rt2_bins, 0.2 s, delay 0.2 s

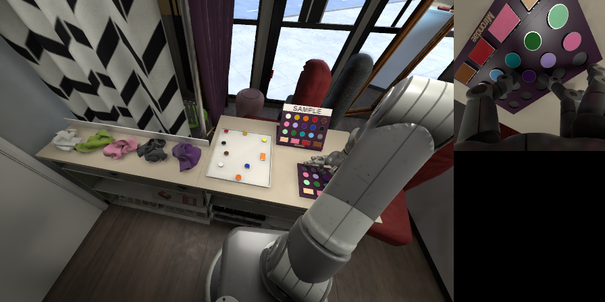R 485 -305 38, 1 1 -100, 77 63 1, 38, tips 0 -33 175, 30 113 166, 0 28 178, -30 114 166. Base. Camera 16 164 772, 62 6 -78, 10 -99 0

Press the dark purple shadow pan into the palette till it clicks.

0 143 140 126 131 124 128 191 128 128 128 128 131 125 128 129 128 128 130 126 128 128 128
